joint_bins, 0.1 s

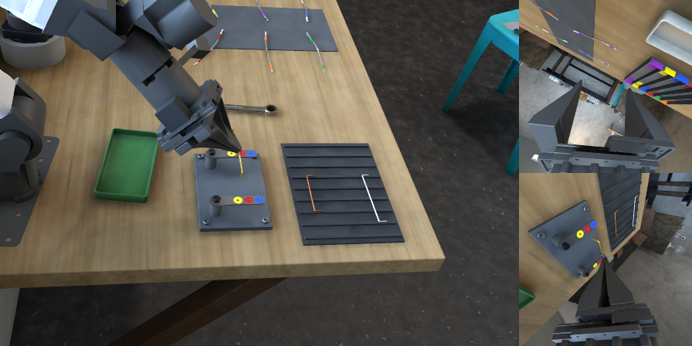R joints 11 -35 152 20 111 90, 343 -264 81, 69 -23 -68, 72 14 68, 0. L joints -15 -41 141 36 73 9, 297 306 121, 72 -11 -68, -16 94 -31, 75. Camera 327 -834 600, 7 71 -70, 99 2 12

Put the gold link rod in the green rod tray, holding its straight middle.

134 123 121 155 130 131 0 128 128 128 128 128 128 255
